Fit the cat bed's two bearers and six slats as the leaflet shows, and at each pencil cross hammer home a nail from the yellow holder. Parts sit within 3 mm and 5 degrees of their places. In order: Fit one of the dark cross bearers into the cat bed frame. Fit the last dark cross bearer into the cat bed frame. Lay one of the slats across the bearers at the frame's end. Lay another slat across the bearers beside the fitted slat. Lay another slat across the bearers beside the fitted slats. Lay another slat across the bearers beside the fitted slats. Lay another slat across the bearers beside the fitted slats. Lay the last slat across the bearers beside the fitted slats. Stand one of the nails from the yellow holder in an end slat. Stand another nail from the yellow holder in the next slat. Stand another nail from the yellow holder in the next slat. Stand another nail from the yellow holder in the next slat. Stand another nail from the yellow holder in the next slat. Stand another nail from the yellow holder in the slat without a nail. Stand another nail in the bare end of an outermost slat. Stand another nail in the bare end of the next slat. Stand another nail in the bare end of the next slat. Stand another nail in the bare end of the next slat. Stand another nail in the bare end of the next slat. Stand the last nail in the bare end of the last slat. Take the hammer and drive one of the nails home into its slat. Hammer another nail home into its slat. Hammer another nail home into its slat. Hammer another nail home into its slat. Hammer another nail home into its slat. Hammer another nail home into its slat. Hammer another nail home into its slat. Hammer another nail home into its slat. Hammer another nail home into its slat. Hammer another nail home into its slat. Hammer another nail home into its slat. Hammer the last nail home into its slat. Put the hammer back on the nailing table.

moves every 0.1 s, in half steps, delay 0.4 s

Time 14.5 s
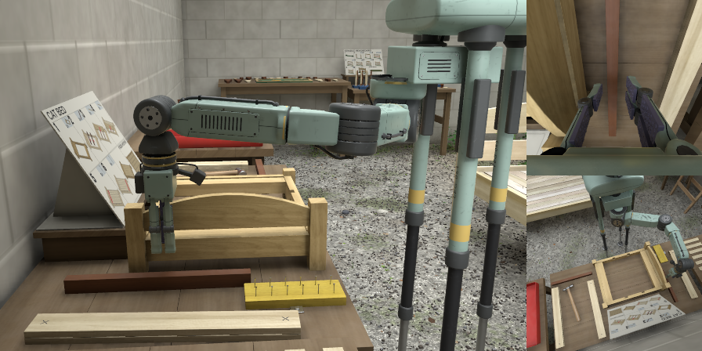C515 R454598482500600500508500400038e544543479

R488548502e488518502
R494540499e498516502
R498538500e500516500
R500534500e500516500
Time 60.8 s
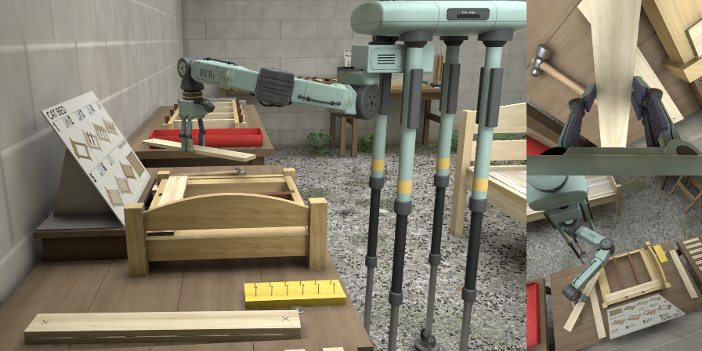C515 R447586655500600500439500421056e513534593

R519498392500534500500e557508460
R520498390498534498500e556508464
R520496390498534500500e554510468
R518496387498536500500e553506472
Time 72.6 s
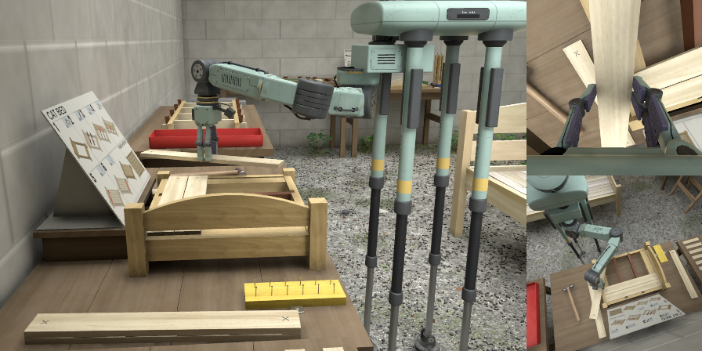C515 R462586624500600500464500407056e536540574

R512496449500538500500e534478489
R510496447500538500500e534482489
R510496447500538500500e532496489
R512498447500538500500e526508490
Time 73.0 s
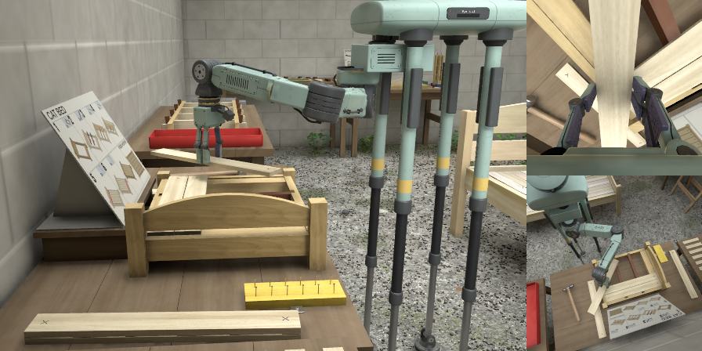C515 R465586613500600500440500420056e542542570

R512496447498538500500e528506490
R512496447498536500500e526504492
R510496447500538500500e526506492
R510498447500538500500e521506493
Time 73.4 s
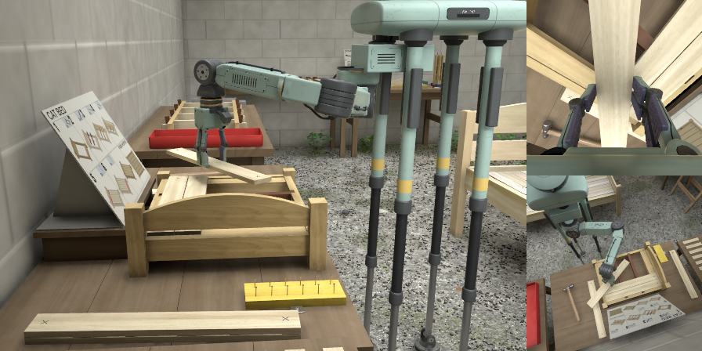C515 R467585603500600500420500440056e549539568

R510500447500538500500e521508493
R511502445498536500500e523508494
R510506437498530500500e519508495
R510512425500518500500e519508495
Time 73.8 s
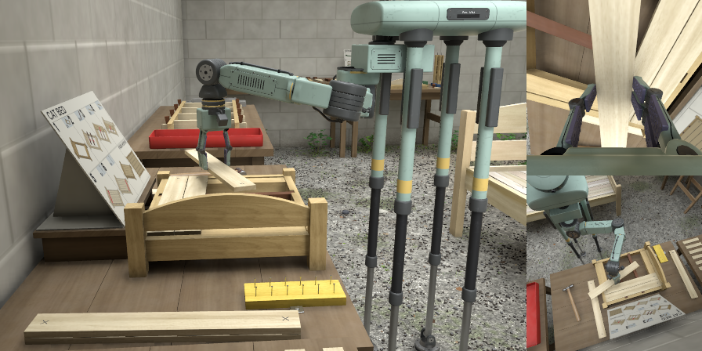C515 R470585592500600500407500464056e555541566

R509518416500506500500e519510495
R507518430e515508496
R504514452e511508498
R501506478e506502499
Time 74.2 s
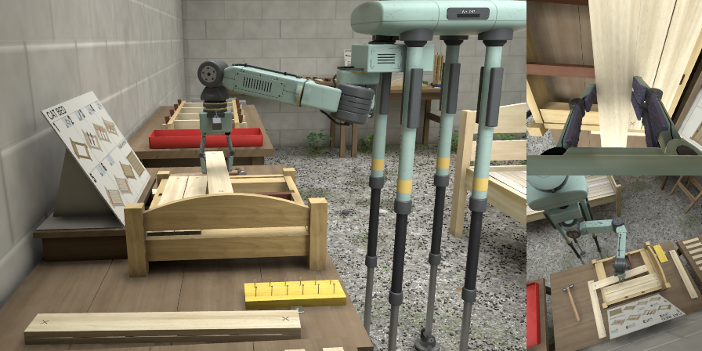C515 R472586580500600500401500489056e559542565

hold
hold
hold
R499510494499502508500
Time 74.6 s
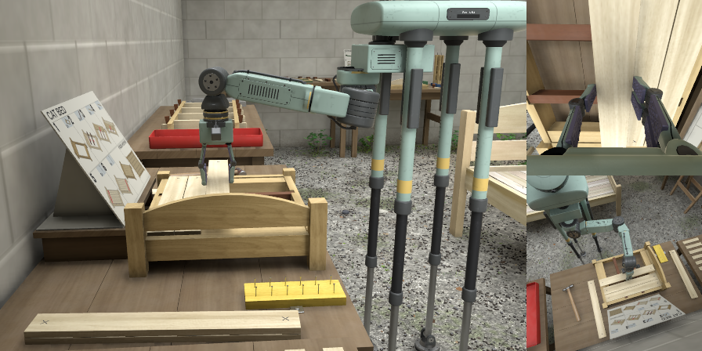C515 R473589566500600500400500492056e562544564

R500522488497502516500
R502528486497500516500
R502526490496498512500
R499522496497500506500
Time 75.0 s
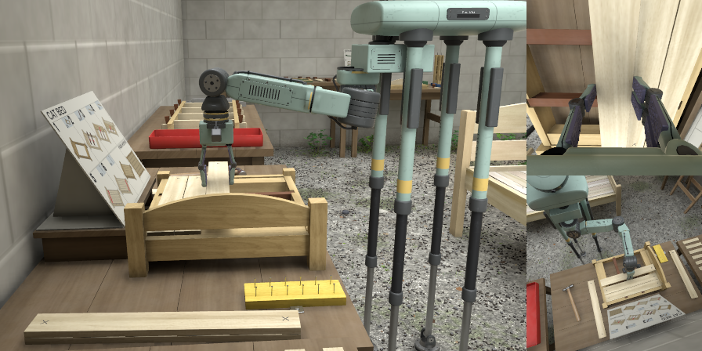C515 R474589565500600500400500492056e562544564

R498520500
R499514504
R499508506
R499502508
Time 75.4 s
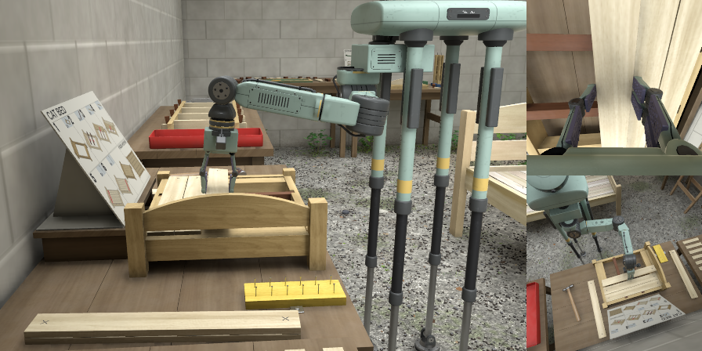C515 R474595563491600497401490492056e568549563

R498500510
hold
hold
R500502502502500500500
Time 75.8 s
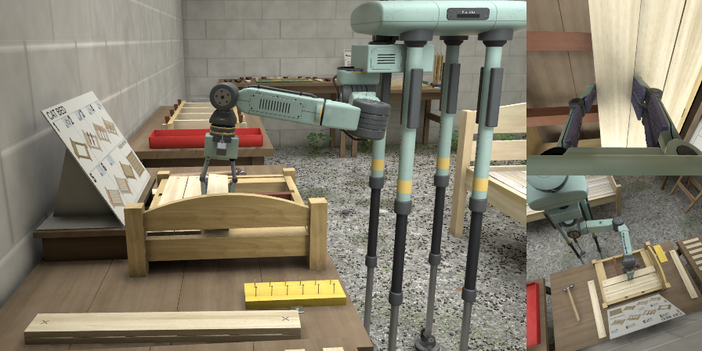C515 R473598563490599497401490493056e569551563

R500506500504500501500
R498504500
R496500499
R496498499
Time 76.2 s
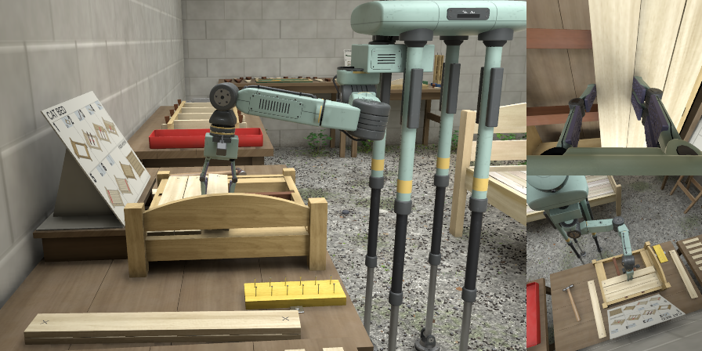C515 R473598564490599497401490492056e569552563

hold
hold
R500500500502500500511
hold
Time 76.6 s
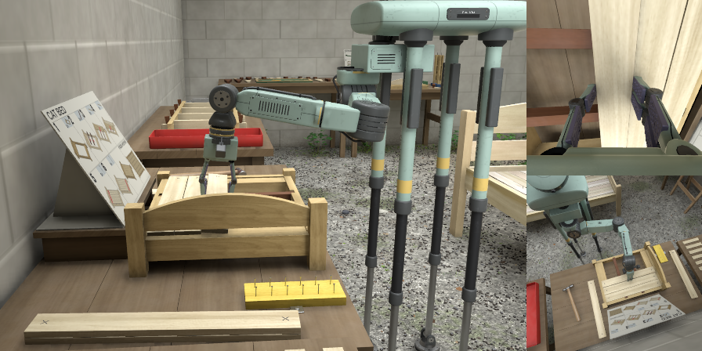C515 R473599564490599499401489493056e569552563

hold
hold
hold
hold
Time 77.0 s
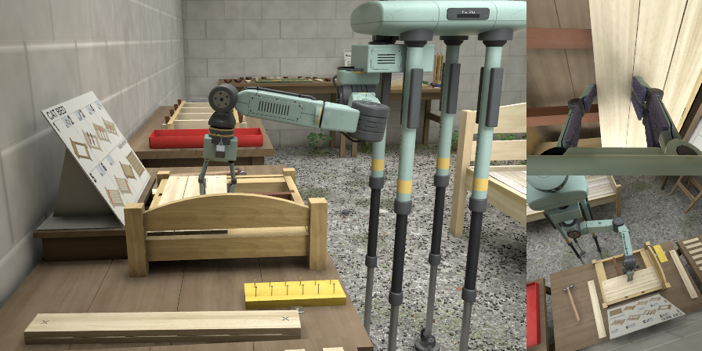C515 R473599564489599499401489493061e568553563

R500486500e500486498
R498470502500498500500e498480500
R495460507500494500500
R491464521500488500500
R482474540500478498500
R473482554502468498500e465480507
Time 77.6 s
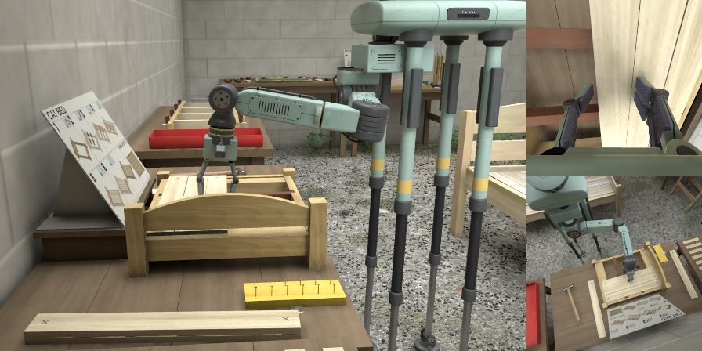C515 R473598564489599500401489493068e568552563

R467490566502464498500e456480509
R467496568502462498500
R469498566502462498500
R470498562502462498500
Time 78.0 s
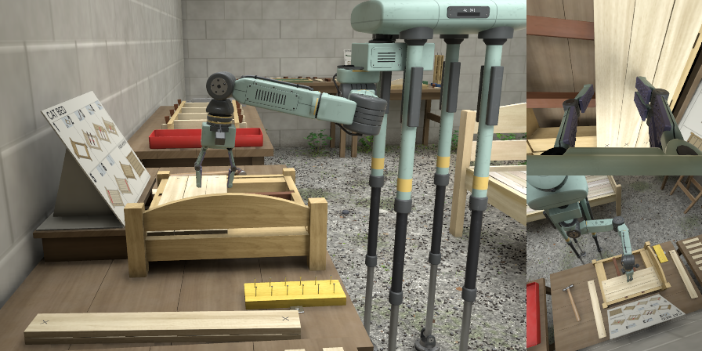C515 R471591568490599499402490484068e565548563

R470498560502464498500
R467500566502462498500e451490516
R467502568502462498500e446490520
R464500573502462498500e444488523
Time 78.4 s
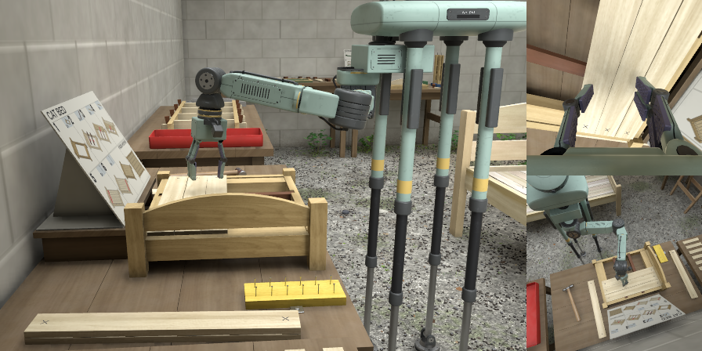C515 R464590581491600498410491458068e556545565

R464500573504462499500e443494525
R464500573504462499500e441494529
R466500574502462498500e442494531
R466500572502464498500e444492534
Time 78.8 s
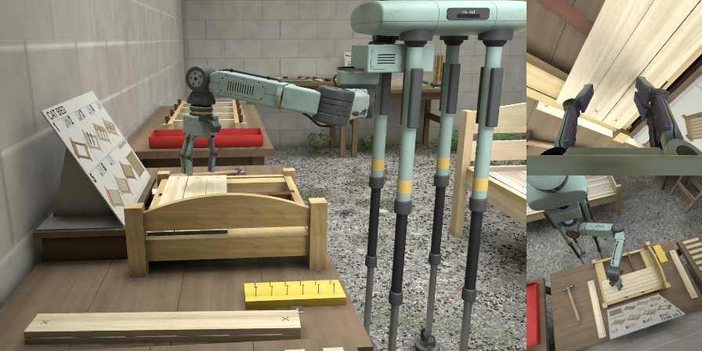C515 R457589594493600497424493435068e546543569

R466500572502464498500e448494534
R465500569502462498500e443494540
R464500571502462498500e447496540
R466500572502462500500e449494542
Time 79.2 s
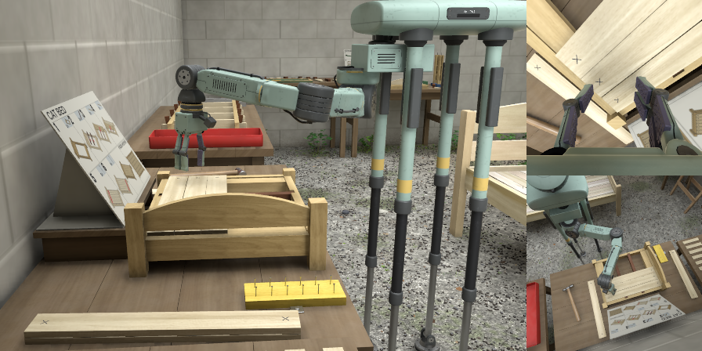C515 R450590609496600497444495417068e534542574

R466504572502462500500
R467510566502464498500
R470526560504464499500
R476542549502468500500
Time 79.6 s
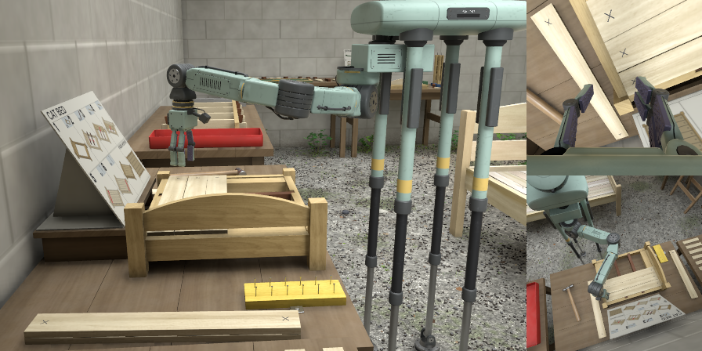C515 R442590624498600498468497405068e522541582

R485544532502476500500
R491536519502484500500e491514509
R497520508
hold
